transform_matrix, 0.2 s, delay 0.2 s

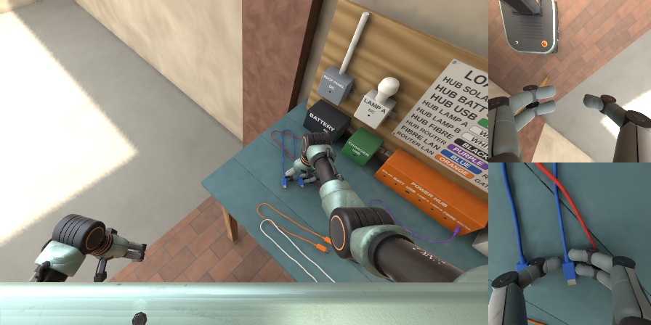R 543 -213 -1, 0 0 -100, 2 -100 0, 13, tips 0 -19 129, 12 7 130, -12 15 130. L 256 342 77, 0 0 -100, 0 100 0, 36, tips 0 27 130, 12 -26 131, -12 -26 130. Base. Head 0 58. Camera 120 1 817, 52 0 -85, 0 -100 0
right matrix: 1.000 0.022 0.002 0.543 0.022 -1.000 -0.003 -0.213 0.002 0.003 -1.000 -0.001; gripper: 0.013; thumb: 0.000 -0.019 0.129; index: 0.012 0.007 0.130; middle: -0.012 0.015 0.130
left matrix: -1.000 0.003 0.001 0.256 0.003 1.000 -0.002 0.342 -0.001 -0.002 -1.000 0.077; gripper: 0.036; thumb: 0.000 0.027 0.130; index: 0.012 -0.026 0.131; middle: -0.012 -0.026 0.130
base: 0.000 0.000 0.000
head: 0.001 1.020

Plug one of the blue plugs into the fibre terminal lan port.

right matrix: 1.000 0.022 -0.001 0.541 0.022 -1.000 -0.002 -0.212 -0.001 0.002 -1.000 0.001; gripper: 0.000; thumb: 0.000 0.003 0.116; index: 0.012 -0.008 0.120; middle: -0.012 -0.002 0.121
left thumb: 0.000 0.028 0.130
head: -0.001 1.018
